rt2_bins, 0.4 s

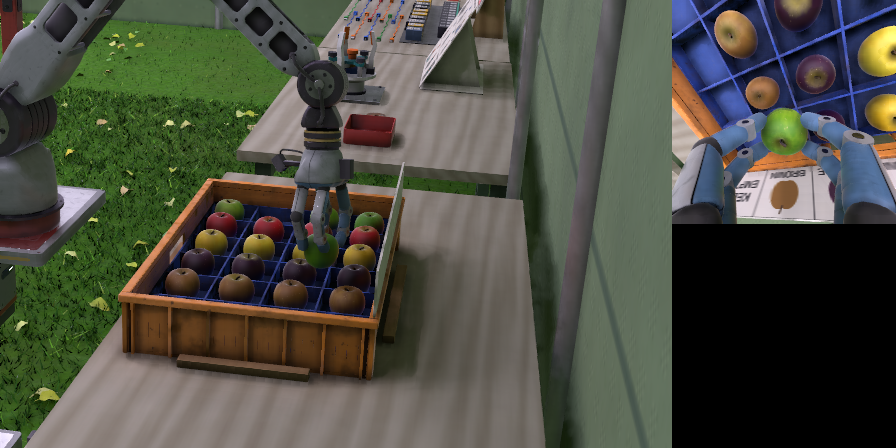R 878 -158 144, 7 -21 -98, 33 93 -17, 36, tips 19 -26 146, 18 26 146, -18 28 146, -18 -26 146. Base. Camera 1075 -1788 797, -10 93 -35, 99 13 6

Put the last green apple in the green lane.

0 99 200 128 129 127 65 212 128 128 128 128 128 128 128 128 128 128 128 128 128 128 128
